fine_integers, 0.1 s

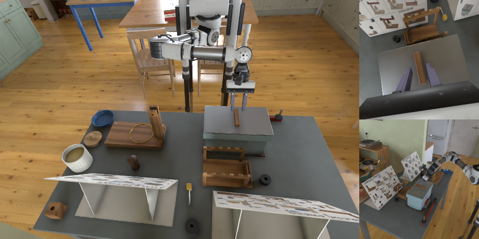R 705 152 234, 46 1 -89, 1 -100 0, 36. Base. Camera 1338 29 848, -66 -15 -74, -14 99 -8
70504,15199,23409,-30507,-215,-7370,3571,0,0,0

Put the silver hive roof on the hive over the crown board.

67041,14038,26441,-30524,-202,-7345,5604,-5,-10,0
